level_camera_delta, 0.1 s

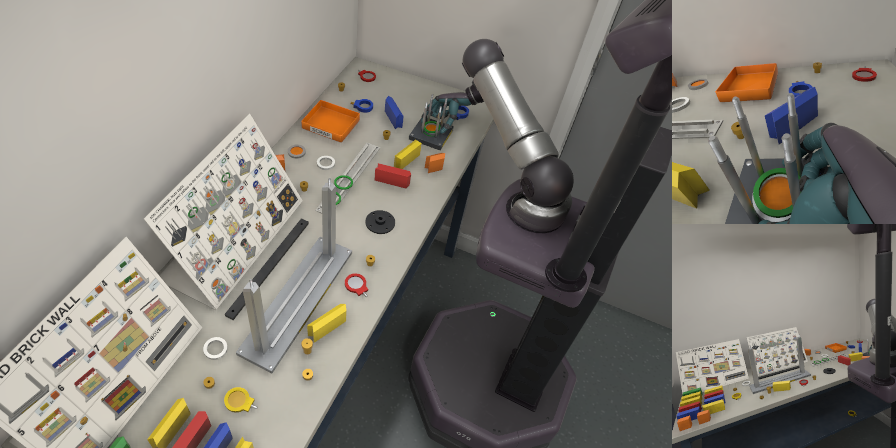R 317 1218 1460, -47 73 -50, -75 -2 66, 38, tips 15 11 124, 15 85 126, 6 43 73, -10 41 65, -22 39 59. Base. Camera 1258, 0 76 65, 100 0 0

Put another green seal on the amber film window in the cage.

R500499500500500500506t500496500i500502500m500500501r500500500l500500501 B500500500
